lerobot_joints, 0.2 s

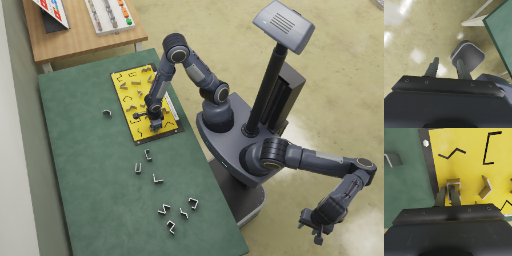R joints -6 29 -33 127 -10 20 2, 327 -312 31, -1 -1 -100, -25 -97 1, 13. L joints 130 67 130 115 -70 111 23, 152 500 197, 0 0 -100, 48 -88 0, 45. Torso joints 578. Base. Camera 789 483 1457, -36 -41 -84, -80 60 6
{"right_j1.pos": -6.0, "right_j2.pos": 29.4, "right_j3.pos": -32.7, "right_j4.pos": 127.2, "right_j5.pos": -10.3, "right_j6.pos": 20.2, "right_j7.pos": 2.0, "right_grip.pos": 12, "left_j1.pos": 129.6, "left_j2.pos": 66.8, "left_j3.pos": 130.3, "left_j4.pos": 115.2, "left_j5.pos": -70.4, "left_j6.pos": 111.3, "left_j7.pos": 23.2, "left_grip.pos": 41, "t1.pos": 578.5, "forward.pos": 0.0, "left.pos": 0.0, "turn_left.pos": 0.0}

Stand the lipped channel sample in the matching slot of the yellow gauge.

{"right_j1.pos": -5.9, "right_j2.pos": 29.3, "right_j3.pos": -32.6, "right_j4.pos": 127.1, "right_j5.pos": -10.2, "right_j6.pos": 20.3, "right_j7.pos": 1.9, "right_grip.pos": 12, "left_j1.pos": 129.6, "left_j2.pos": 66.8, "left_j3.pos": 130.3, "left_j4.pos": 115.2, "left_j5.pos": -70.4, "left_j6.pos": 111.3, "left_j7.pos": 23.2, "left_grip.pos": 41, "t1.pos": 578.5, "forward.pos": 0.0, "left.pos": 0.2, "turn_left.pos": 0.0}
